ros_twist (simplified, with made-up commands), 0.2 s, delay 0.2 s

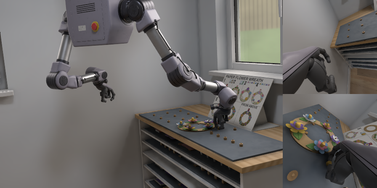R 432 -402 12, 0 0 -100, 72 70 0, 1, tips 15 34 107, 22 56 109, 5 43 71, -11 40 63, -27 38 57. L 306 290 148, 0 0 -100, -99 -14 0, 23, tips 15 -20 108, 23 -73 109, 5 -43 74, -11 -40 66, -27 -37 59. Base. Camera -1202 -1167 519, 78 61 -16, 61 -79 -7

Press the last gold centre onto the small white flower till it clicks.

right_twist: {linear: {x: 0.000, y: 0.000, z: 0.000}, angular: {x: 0.00, y: 0.00, z: 0.00}}
right_gripper: {position: 0.000}
right_thumb: {thumb_x: 0.000, thumb_y: 0.000, thumb_z: 0.000}
right_index: {index_x: 0.000, index_y: 0.000, index_z: 0.000}
right_middle: {middle_x: 0.000, middle_y: 0.000, middle_z: -0.010}
right_ring: {ring_x: 0.000, ring_y: 0.000, ring_z: -0.010}
right_little: {little_x: 0.000, little_y: 0.000, little_z: -0.005}
left_twist: {linear: {x: 0.000, y: 0.000, z: 0.000}, angular: {x: 0.00, y: 0.00, z: 0.00}}
left_gripper: {position: 0.023}
left_thumb: {thumb_x: 0.000, thumb_y: 0.000, thumb_z: 0.000}
left_index: {index_x: 0.000, index_y: 0.000, index_z: 0.000}
left_middle: {middle_x: 0.000, middle_y: 0.000, middle_z: 0.000}
left_ring: {ring_x: 0.000, ring_y: 0.000, ring_z: 0.000}
left_little: {little_x: 0.000, little_y: 0.000, little_z: 0.000}
cmd_vel: {linear: {x: 0.000, y: 0.000}, angular: {z: 0.00}}
